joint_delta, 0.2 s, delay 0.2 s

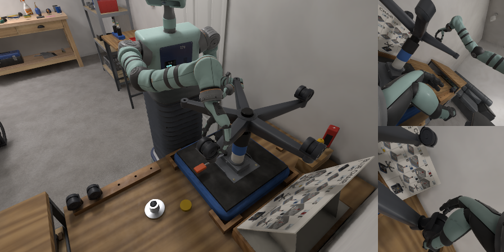R joints 91 30 -41 50 66 -102 47, 716 -186 434, 3 -36 -93, 100 10 0, 68, tips 13 -1 104, 18 79 105, 4 79 105. L joints -12 15 2 128 124 -89 43, 269 103 268, -42 -90 -8, -91 42 0, 50, tips 12 -8 105, 18 -71 105, 3 -70 105. Torso joints 239. Base. Camera 1055 -439 839, -68 36 -64, 49 87 -3

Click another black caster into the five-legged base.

R531508484487531487500501t500500500i500500500m500500500 L500501501502500501502501t500500500i500500500m500500499 T499 B500500500
